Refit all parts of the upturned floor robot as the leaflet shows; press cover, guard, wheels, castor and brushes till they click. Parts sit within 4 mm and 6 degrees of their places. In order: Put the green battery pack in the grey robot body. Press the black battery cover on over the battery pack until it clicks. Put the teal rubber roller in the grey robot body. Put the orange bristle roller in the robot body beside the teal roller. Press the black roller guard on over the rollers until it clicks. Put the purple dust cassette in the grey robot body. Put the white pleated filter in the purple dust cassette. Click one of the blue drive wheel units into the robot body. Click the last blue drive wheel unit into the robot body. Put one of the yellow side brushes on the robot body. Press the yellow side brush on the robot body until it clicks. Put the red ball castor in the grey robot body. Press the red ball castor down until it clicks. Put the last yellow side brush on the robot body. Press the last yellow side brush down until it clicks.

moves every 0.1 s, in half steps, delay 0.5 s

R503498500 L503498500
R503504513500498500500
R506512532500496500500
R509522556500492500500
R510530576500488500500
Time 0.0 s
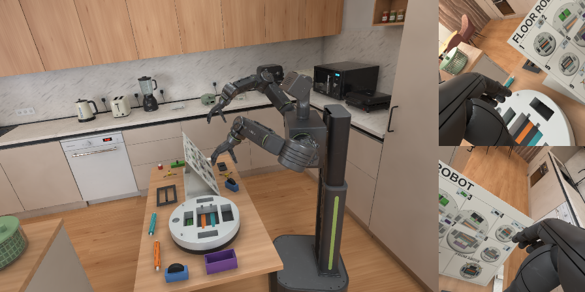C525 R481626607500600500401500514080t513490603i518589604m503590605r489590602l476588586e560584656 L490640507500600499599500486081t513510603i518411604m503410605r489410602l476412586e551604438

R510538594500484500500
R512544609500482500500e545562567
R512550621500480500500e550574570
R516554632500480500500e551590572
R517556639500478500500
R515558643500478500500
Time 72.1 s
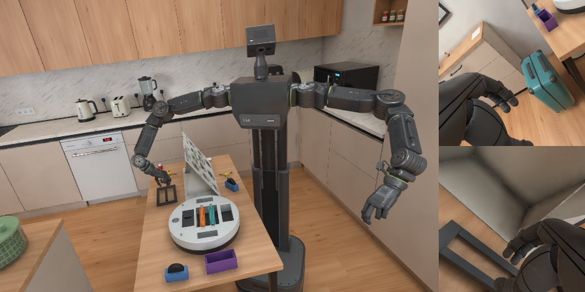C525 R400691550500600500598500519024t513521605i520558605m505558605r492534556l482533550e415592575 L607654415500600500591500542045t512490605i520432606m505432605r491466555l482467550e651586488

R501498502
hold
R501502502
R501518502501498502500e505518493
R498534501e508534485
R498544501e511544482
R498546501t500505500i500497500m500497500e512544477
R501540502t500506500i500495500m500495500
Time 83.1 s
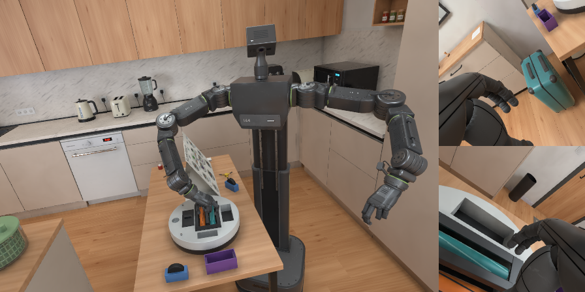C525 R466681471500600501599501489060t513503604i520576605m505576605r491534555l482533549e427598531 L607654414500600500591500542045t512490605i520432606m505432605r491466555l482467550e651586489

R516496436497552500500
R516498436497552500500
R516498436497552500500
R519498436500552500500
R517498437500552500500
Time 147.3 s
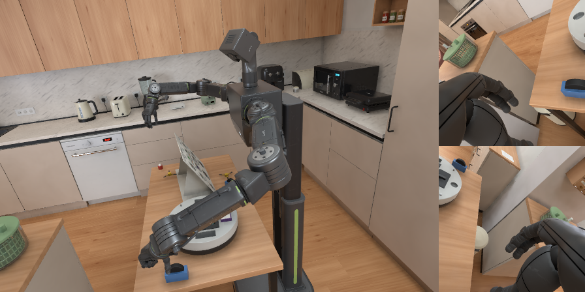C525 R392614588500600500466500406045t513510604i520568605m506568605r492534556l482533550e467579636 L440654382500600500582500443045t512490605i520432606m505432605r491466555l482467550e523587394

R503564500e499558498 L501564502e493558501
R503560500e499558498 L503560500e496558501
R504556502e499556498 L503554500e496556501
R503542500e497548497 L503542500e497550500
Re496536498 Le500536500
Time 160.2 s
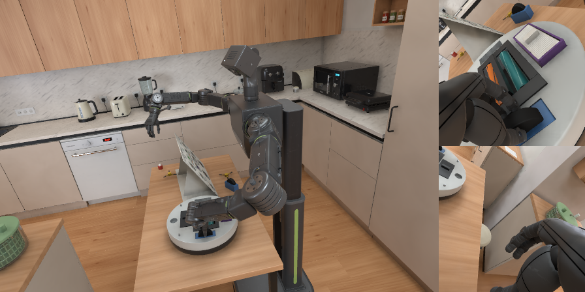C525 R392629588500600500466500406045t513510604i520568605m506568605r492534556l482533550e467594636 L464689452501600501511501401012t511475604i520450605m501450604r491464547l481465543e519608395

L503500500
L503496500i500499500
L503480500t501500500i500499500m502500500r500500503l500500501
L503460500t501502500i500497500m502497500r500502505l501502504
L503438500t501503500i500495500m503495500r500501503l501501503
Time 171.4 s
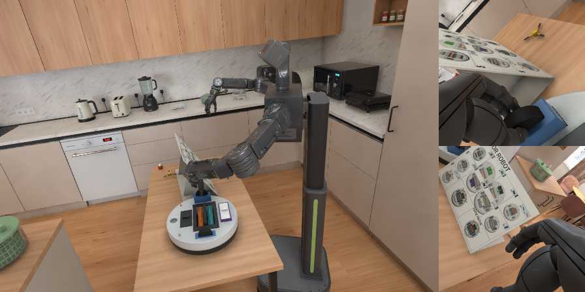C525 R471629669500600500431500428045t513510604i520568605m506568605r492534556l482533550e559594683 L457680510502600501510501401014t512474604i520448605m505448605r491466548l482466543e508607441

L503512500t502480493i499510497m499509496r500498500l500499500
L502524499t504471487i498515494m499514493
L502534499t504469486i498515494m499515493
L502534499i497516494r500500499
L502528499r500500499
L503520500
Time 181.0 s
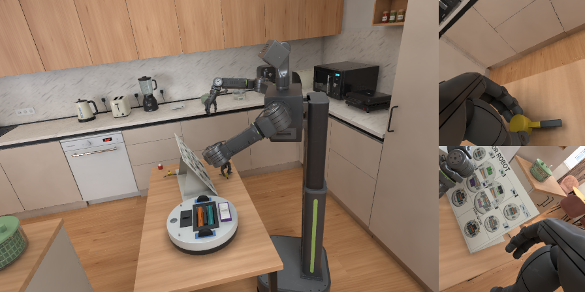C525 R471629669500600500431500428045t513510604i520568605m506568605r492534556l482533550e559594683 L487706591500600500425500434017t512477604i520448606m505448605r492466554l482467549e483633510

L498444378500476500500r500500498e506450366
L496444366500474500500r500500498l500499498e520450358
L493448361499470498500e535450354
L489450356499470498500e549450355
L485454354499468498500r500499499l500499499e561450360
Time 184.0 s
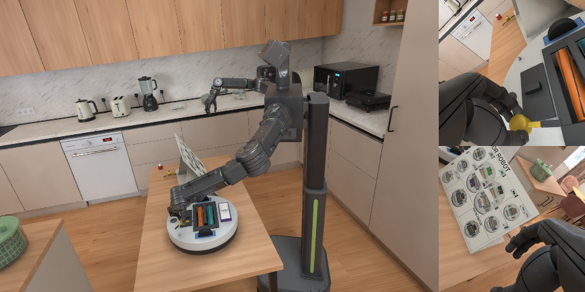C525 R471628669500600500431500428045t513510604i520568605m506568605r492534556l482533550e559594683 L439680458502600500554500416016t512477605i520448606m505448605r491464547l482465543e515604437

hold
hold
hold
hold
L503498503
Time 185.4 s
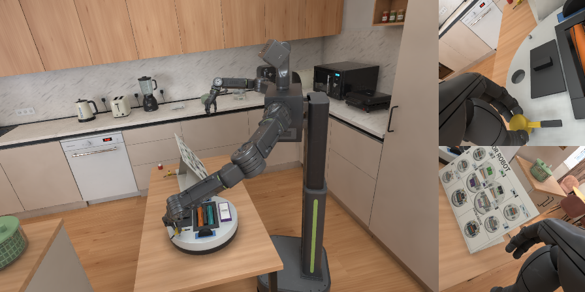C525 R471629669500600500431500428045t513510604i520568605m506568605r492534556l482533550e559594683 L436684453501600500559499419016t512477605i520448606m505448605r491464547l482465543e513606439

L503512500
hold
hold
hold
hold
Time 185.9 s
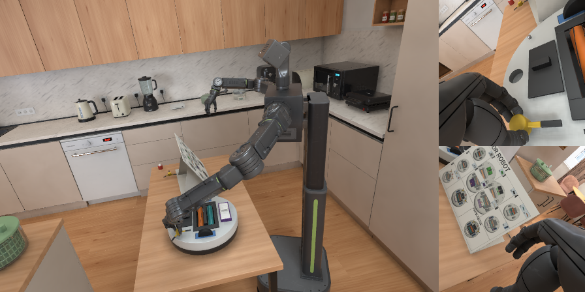C525 R471629669500600500431500428045t513510604i520568605m506568605r492534556l482533550e559594683 L436686453504600503560500420016t512477605i520448606m505448605r491464547l482465543e511608440

L501502502
L501504502t501491498i499506498m500503499
Lt500497500i500502500m500501500
Lt500501500i500499500m500499500
L503500500i500498500m500498500
Lt500501500i500498500m500498500
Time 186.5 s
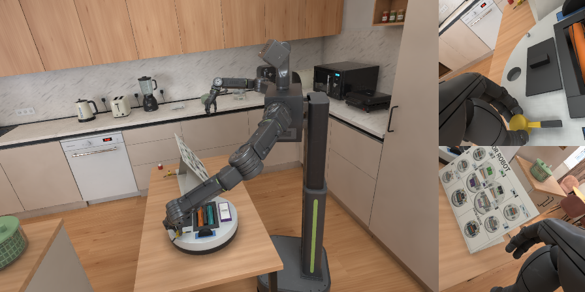C525 R471629669500600500431500428045t513510604i520568605m506568605r492534556l482533550e559594683 L436687453504600503560500420016t512477605i520448606m505448605r491464547l482465543e511608440

Lt500502500i500497500m500497500
Lt501505499i500493499m500494500r500500501l500501501
Lt501504499i500491499m500493500r500501504l500500502
Lt501501500m500493501r500501503l500501503
Lt500498500i500495500m501495501r500501505l501503503
L503496500i500499500m501496501r500501504l501502504
L503486500497500505500i500501500r500501504l500500502
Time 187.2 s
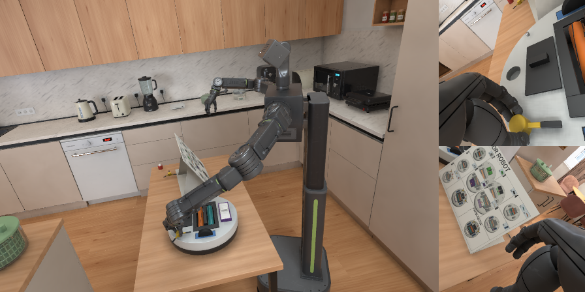C525 R471629669500600500431500428045t513510604i520568605m506568605r492534556l482533550e559594683 L436688453504600503560500420021t512480605i520446606m505446605r491464547l482465543e510609441

L504476502494500508500t500497500m500501500l500500503
L504476502494500508500t500496500i500504500m500505500
L504482502495500507500t500496500i500504500
Lt500497500i500504500m500505500
Lt500497500i500504500m500505500
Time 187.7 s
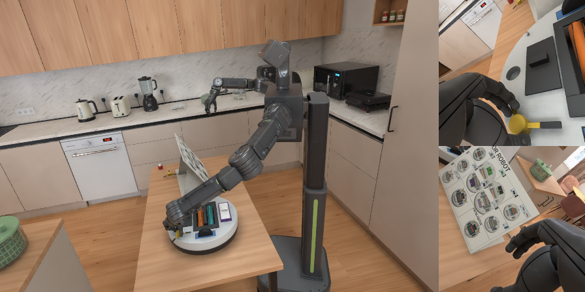C525 R471629669500600500431500428045t513510604i520568605m506568605r492534556l482533550e559594683 L436688453504600503560500420031t513481604i520438605m506438605r492466554l482467548e511608440

Lt500497500i500504500m500505500
Lt500497500i500504500m500505500
Lt500497500i500504500m500505500
Lt500497500i500504500m500505500
Lt500497500i500504500m500505500
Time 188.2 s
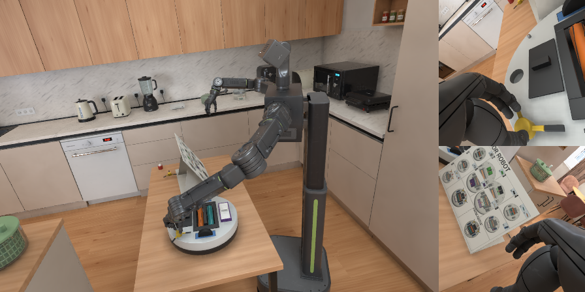C525 R471628669500600500431500428045t513510604i520568605m506568605r492534556l482533550e559594683 L437685453500600500560500420022t513477604i520442605m506442605r492467555l482467550e513606438

Lt500496500i500505500m500506500
Li500505500m500506500
Lt500496500i500505500
Lt499496500i500505500
Lt499496500i500504500
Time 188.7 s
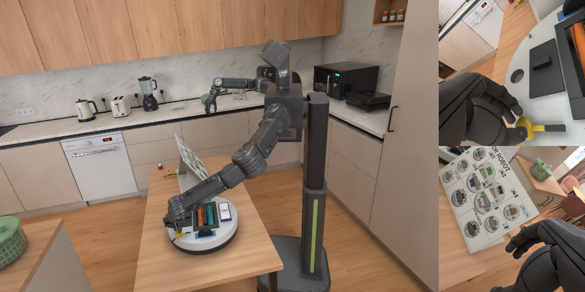C525 R471629669500600500431500428045t513510604i520568605m506568605r492534556l482533550e559594683 L436685453500600500560500420010t513472604i520449605m506451605r492467555l482467550e513606438

Lt500496500
Lt500496499i499502499m499503499
Lt501492497i498505498m499505497r500499498l500499498
Lm499504498r500500497l501500498
Lt500496499i500502500m500502499l501500498
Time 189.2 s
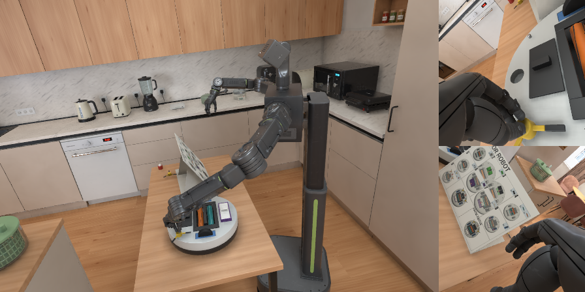C525 R471629669500600500431500428045t513510604i520568605m506568605r492534556l482533550e559594683 L436685453500600500560500420000t513467604i520456606m506458606r492467555l482467550e513606438

Lr500500498l501500498
Lr500499498
L502502499l500499499
L503506497t500497499r500499500
L503512497r500500501
L503516497l500500501
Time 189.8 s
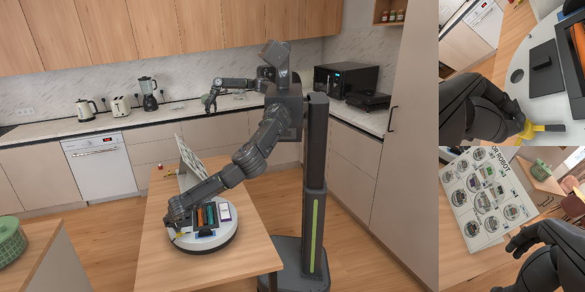C525 R471629669500600500431500428045t513510604i520568605m506568605r492534556l482533550e559594683 L436685453500600500560500420000t513465604i520458605m505458605r492466553l482467548e513606438

L502520499t501493497i499504498m500504498
L502524499t502481492i497509496m499509495
L502528499t505467480i494517491m498516489r500499498l500500498
L500532500t505467479m498516489r500500498
Lr500500498
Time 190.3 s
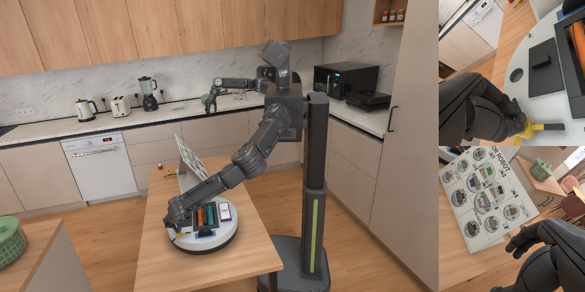C525 R471629669500600500431500428045t513510604i520568605m506568605r492534556l482533550e559594683 L436686453500600500560500420000t513465605i520458605m505458605r492466552l482466547e513606438

Lt505471481r500500498l500499498
Lr500500498
Lt505473483i496512493m499513491l500499498
Lr500499498
Lt505472482
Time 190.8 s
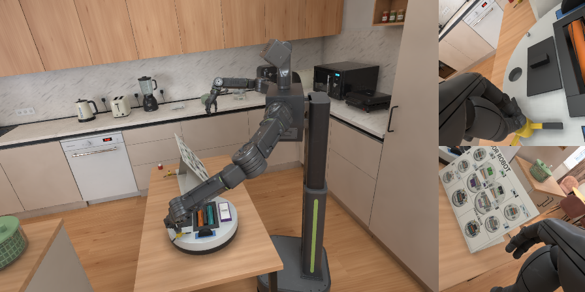C525 R472629669500600500431500428045t513510604i520568605m506568605r492534556l482533550e558594683 L437686453499600500560501420000t512460603i519462604m505461604r492465550l482466546e512607439

L499526496i496513493m499514491
L499514496
L497500497i496512493m499513491r499499500
L499482498t504484491i499503498m500504496r500500501l500500501
L499464498t501510501i502486502m501485501r500501505l501502503
L502442499t500529503i502473503m501475502l501502506
L506424500t500530503i501478501m500479502r500501506
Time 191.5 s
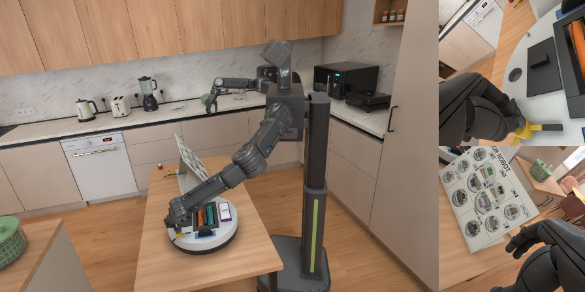C525 R472629670500600500431500428045t513510604i520568605m506568605r492534556l482533550e558594683 L437686453499600500560501420000t512460602i519463604m504461604r492465547l482465543e512607439

L507418502i499482499m500484500
L504420502
L500430500m500496500r500500501l500500501
L500442500
L502458499
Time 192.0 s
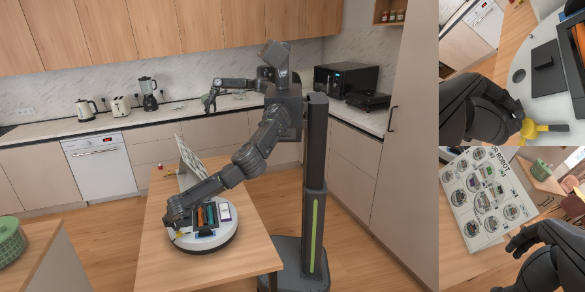C525 R470629669500600500431501428045t513510604i520568605m506568605r492534556l482533550e558594683 L436683453500600500560500420007t513468603i521450606m506448605r492465551l482467546e514605438

hold
hold
hold
hold
L501500502
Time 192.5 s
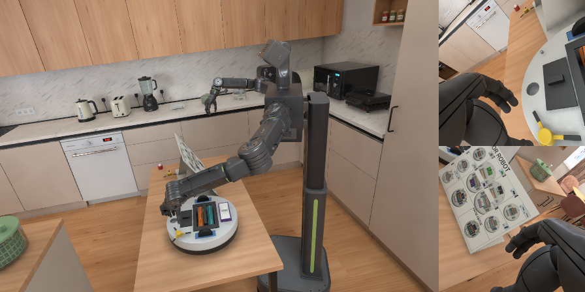C525 R471629669500600500431500428045t513510604i520568605m506568605r492534556l482533550e558594683 L436668453500600500560500420045t513489605i520432605m505432605r492466555l482467550e519600435

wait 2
B502500497
B510500489
B521500478
B532500466
B541500456
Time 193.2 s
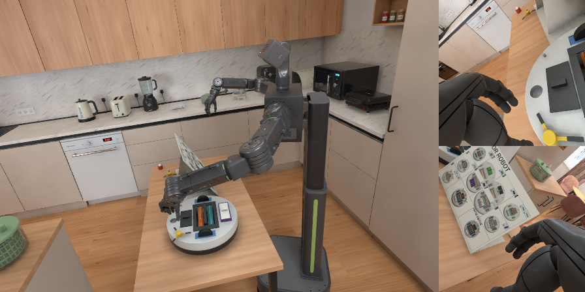C525 R471629669500600500431500428045t513510604i520568605m506568605r492534556l482533550e559594683 L436666453500600500560500420045t513489605i520432605m505432605r492466555l482467550e519600435

B548500448
B553500442
B555499439
B555499439
B553499442
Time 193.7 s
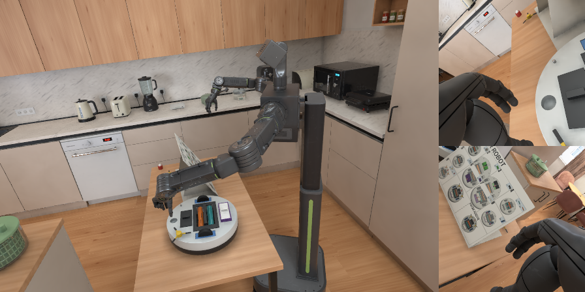C525 R471628678500600501426500433045t513510604i520568605m506568605r492534556l482533550e559594687 L421666465500600500554501416045t513489605i520432605m505432605r492466555l482467550e497600444

B549499447
B542499455
B533500464
B522500475
B511500487
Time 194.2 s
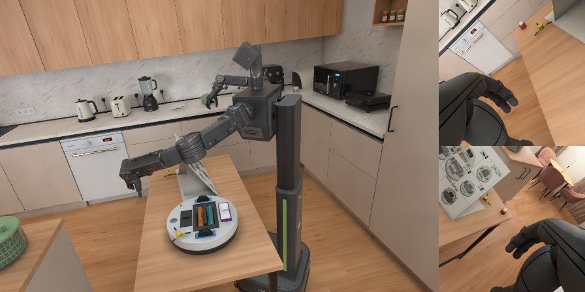C525 R472629704500600500414501448045t513510604i520568605m506568605r492534556l482533550e561594695 L383666504500600500537500407045t513489605i520432605m505432605r492466555l482467550e458600465

hold
hold
hold
hold
hold
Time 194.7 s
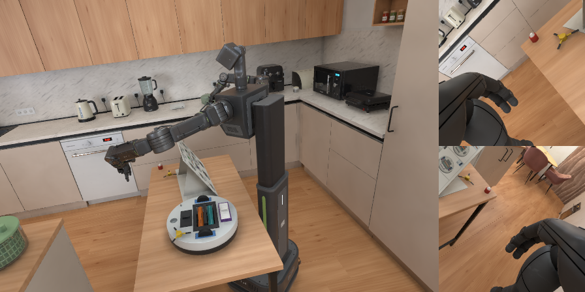C525 R477629724500600500408500462045t513510604i520568605m506568605r492534556l482533550e564594701 L359666540500600500523500403045t513489605i520432605m505432605r492466555l482467550e428599490

hold
hold
hold
hold
hold
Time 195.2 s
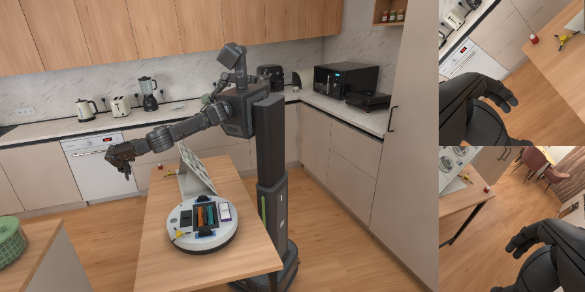C525 R478628724500600500407500462045t513510604i520568605m506568605r492534556l482533550e563594702 L359666541500600500522500403045t513489605i520432605m505432605r492466555l482467550e427600491

hold
hold
hold
L506502519
L510508539500498500500
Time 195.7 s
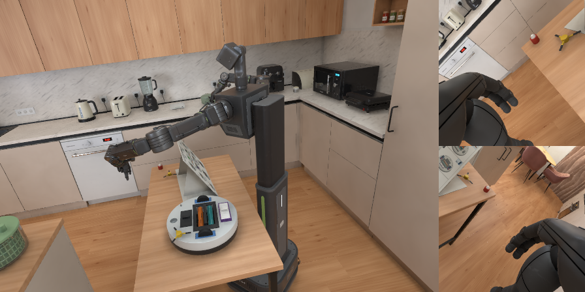C525 R478628724500600500407500462045t513510604i520568605m506568605r492534556l482533550e564594702 L359666541500600500522500403045t513489605i520432605m505432605r492466555l482467550e427600491

L512516563
L514520580500496500500
L516524598500496500500
L517526612500494500500
L521530625501494502500
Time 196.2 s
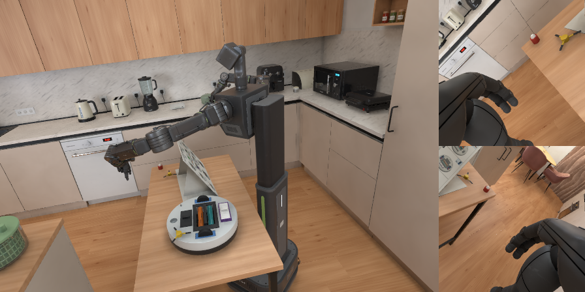C525 R478628724500600500407500462045t513510604i520568605m506568605r492534556l482533550e564594702 L359666542500600500522500403045t513489605i520432605m505432605r492466555l482467550e426600492

L524532635501494502500
L524532641501494502500
L525532642501492502500e458522576
L524534644e457524588
L526534644501494502500e459522593
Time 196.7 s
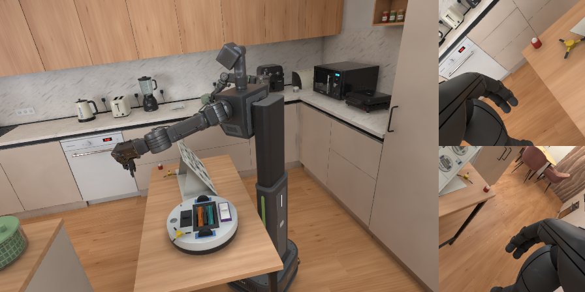C525 R478629725500600500407500462045t513510604i520568605m506568605r492534556l482533550e563594702 L361671559500600499525499403045t513489605i520432605m505432605r492466555l482467550e422603497

L525534645502494499500e461524605
L525534645500492500500
L525534642500492500500
L525534639501494502500
L523532634501494502500
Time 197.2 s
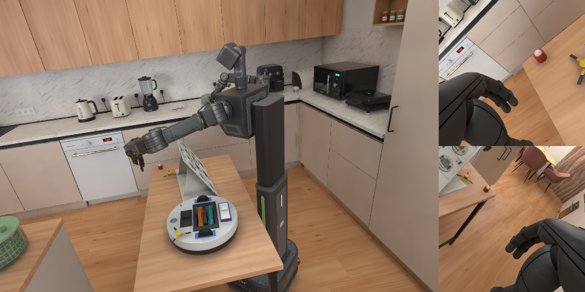C525 R478629725500600500407500462045t513510604i520568605m506568605r492534556l482533550e564594702 L365677583500600499529499404045t513489605i520432605m505432605r492466555l482467550e416607508

L522530624501494502500
L520528612501494502500
L517526596
L514530575501496502500
L510534552
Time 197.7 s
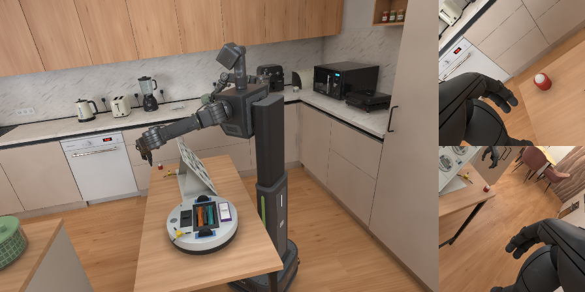C525 R478629725500600500407500462045t513510604i520568605m506568605r492534556l482533550e564594702 L369684613501600499534499406045t513489605i520432605m505432605r492466555l482467550e409613532

L506528529
hold
L503506503
hold
hold
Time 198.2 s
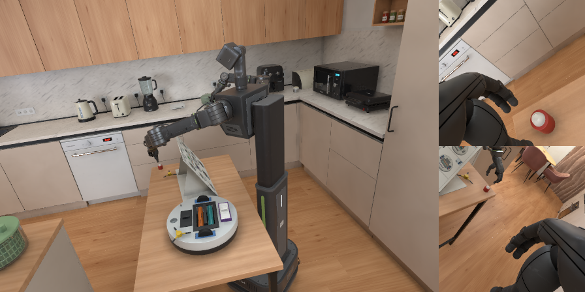C525 R478629725500600500407500462045t513510604i520568605m506568605r492534556l482533550e564594702 L372689631500600500536500407045t513489605i520432605m505432605r492466555l482467550e410617547

hold
hold
hold
L500498494e498494504
hold
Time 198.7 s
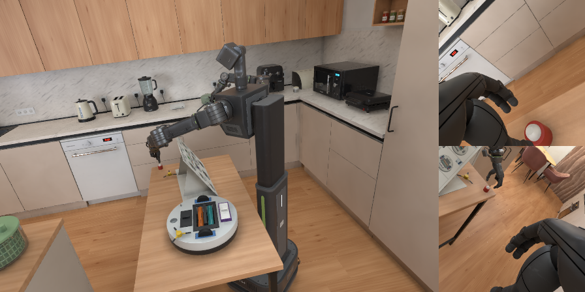C525 R478629725500600500407500462045t513510604i520568605m506568605r492534556l482533550e564594702 L373693635500600500537500407045t513489605i520432605m505432605r492466555l482467550e411619552

hold
hold
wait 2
L502514496
L502530496500498500500
L503544495
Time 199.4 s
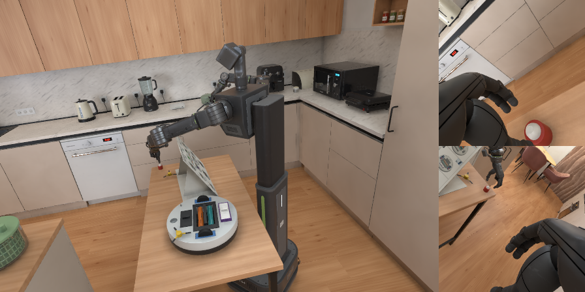C525 R478629725500600500407500462045t513510604i520568605m506568605r492534556l482533550e564594702 L373693635500600500537500407045t513489605i520432605m505432605r492466555l482467550e411619552

L503546497t500496500i500503500m500503500
L502542496t500494500i500505500m500505500
L503532497t500494500m500505500
L503522497t500495500i500505500m500505500
L502510496500500500500t500496500i500504500m500505500
Lt500496500i500504500m500505500
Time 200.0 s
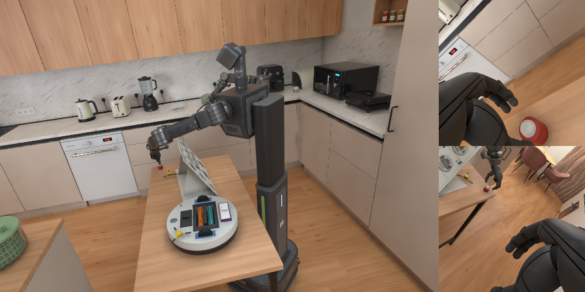C525 R478629725500600500407500462045t513510604i520568605m506568605r492534556l482533550e564594702 L373698635500600500537500407044t513489605i520432605m505433605r492466555l482467550e412622553

Lt500495500i500504501m500505500
L503500497t500500499i500504501m500501500
Lt500497499i500501500m500502499
Lt500492498i499502498m500504498r500500499l500500499
Lt501487497i499503498m500505498r500500497l500500498
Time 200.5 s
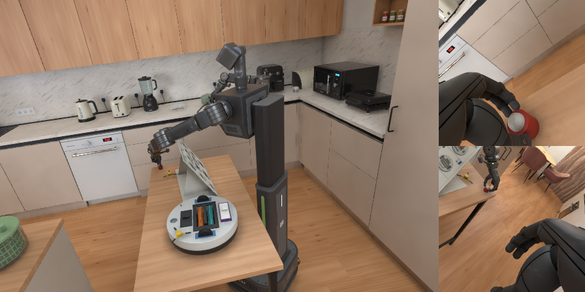C525 R478629725500600500407500462045t513510604i520568605m506568605r492534556l482533550e564594702 L373703635500600500538500407029t513481605i520439605m505440606r492466555l482467550e413625555

L503496497l501500498
L505480490t501489498l501500498
L509464479i500505499r500500498l501500498
L516458454500502500500m500506498r500500498
L524462429r500500498l500500498
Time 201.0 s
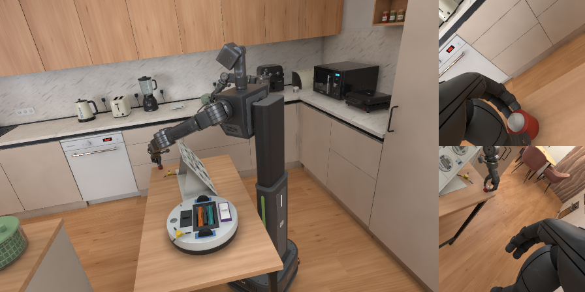C525 R478629725500600500407500462045t513510604i520568605m506568605r492534556l482533550e564594702 L373703635500600500538500407027t513481604i520441605m505442605r492466555l482467549e413625555

L533470403500504500500t500488497r500500498l500500498e486464395
L540476384500506500500r500500498e493464382
L546478370502508499500r500500498l500499498e502462371
L551480361502508499500
L553478356500508497500
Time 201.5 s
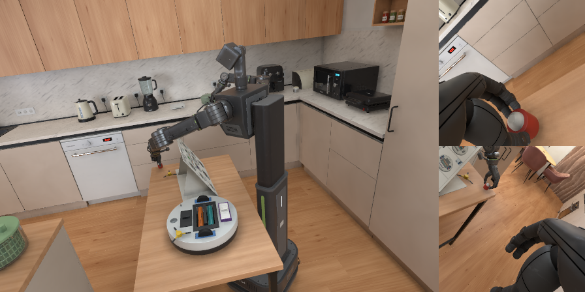C525 R478629725500600500407500462045t513510604i520568605m506568605r492534556l482533550e564594702 L374699632500600500537500407026t513480604i520441605m505442605r492466551l483467546e412622551

L555478352499508498500r499499499l500499499
L553480351499508498500
L553480351499508498500
L553480351
L553478351499506498500t501489497r500499499
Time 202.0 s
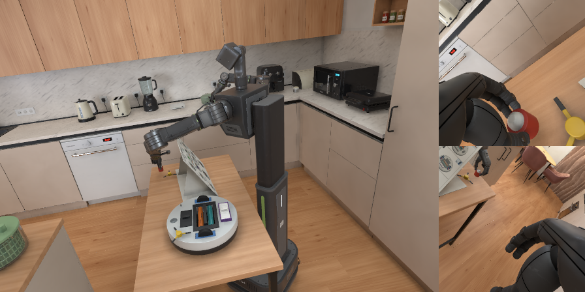C525 R478629725500600500407500462045t513510604i520568605m506568605r492534556l482533550e564594702 L382694607499600500533501406026t513479604i520441605m506442605r492466548l482466543e412614523

L553478351500508500500
L553480351500508500500
L552480352500508500500
L552480352499508498500
L549478352e596452425
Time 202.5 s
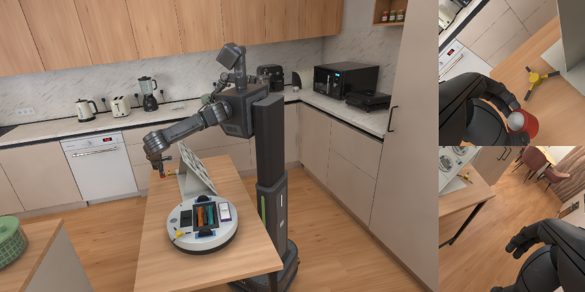C525 R478629725500600500407500462045t513510604i520568605m506568605r492534556l482533550e564594702 L391691582500600500529500404026t513479604i520441605m506442605r491465547l482465543e419608503

L549478352499508498500e603460430
L551478351500508500500
L552478352
L552480352502506499500
L552480352502508499500
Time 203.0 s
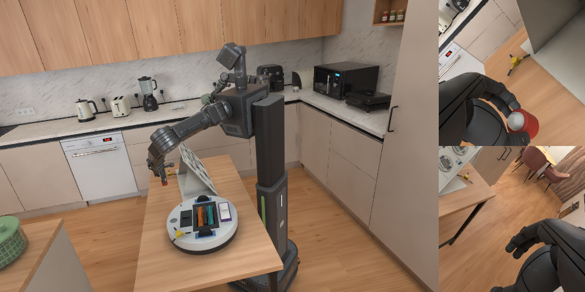C525 R478629724500600500407500462045t513510604i520568605m506568605r492534556l482533550e563594702 L401687551500600500524500403026t513479604i520441605m505442605r491464547l482465543e438596481

L552480352
L552480352500508500500
L553480354500508500500
L553480354500508500500
L550482359500508500500
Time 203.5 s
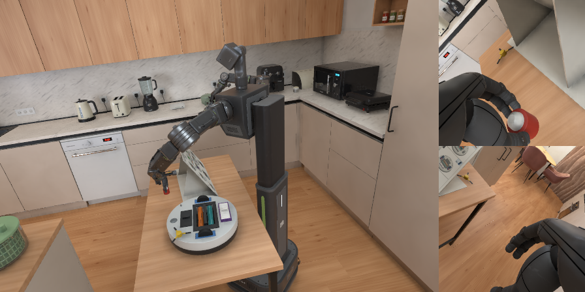C525 R478628724500600500407500462045t513510604i520568605m506568605r492534556l482533550e563594702 L409683526500600500520500402026t513479604i520441605m505442605r491464547l482465543e456591471

L547484367
L543492381499506498500
L536502398
L527522424499504498500
L518536450
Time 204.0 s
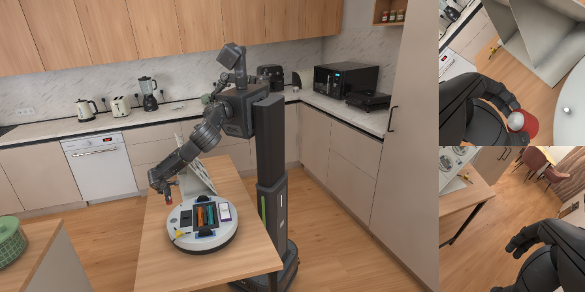C525 R478629724500600500407500462045t513510604i520568605m506568605r492534556l482533550e563594702 L420679496500600500515501401026t513479604i520441605m505442605r491464547l482465543e479592466

L509532474
L505520488
L503508495
hold
hold
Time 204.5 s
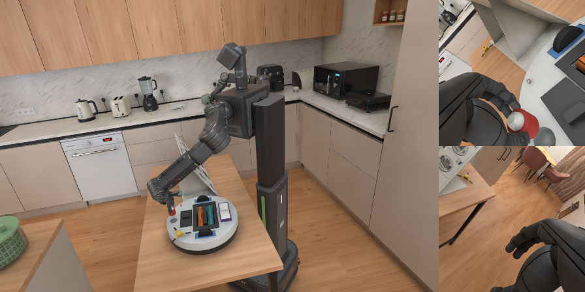C525 R478629724500600500407500462045t513510604i520568605m506568605r492534556l482533550e563594702 L426680478500600501512501401026t513479604i520441605m505442605r491464547l482465543e484595466

hold
hold
hold
L501500502
hold
hold
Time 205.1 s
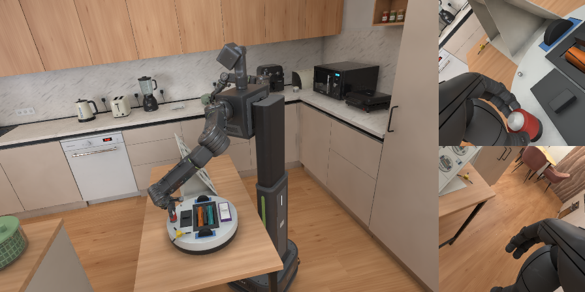C525 R478629724500600500407500462045t513510604i520568605m506568605r492534556l482533550e563594702 L426683476501600500512500401026t513479604i520441605m505442605r491464547l482465543e484596466

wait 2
L500506500500500503500
L500512500501500504500
L500514500
L502514499t502489498i499506499r500499500
L502512499
L502512499
L502510499
L502508499
